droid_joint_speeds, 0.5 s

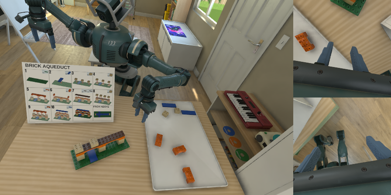R joints 148 47 -116 108 -49 98 -126, 359 -211 1074, 0 0 -100, 0 -100 0, 110. L joints 79 82 -64 105 -88 100 1, 404 434 910, 9 -3 -100, -37 -93 0, 42. Torso joints 266. Base. Camera 923 599 1526, -72 -22 -66, -42 89 17

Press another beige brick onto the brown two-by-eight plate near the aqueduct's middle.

[0.00, 0.00, 0.00, 0.01, 0.00, -0.01, 0.00, 0.00, -0.03, 0.86, -0.31, 0.40, 0.12, -0.29, -0.21, 0.61, 0.003, 0.000, 0.000, 0.000]
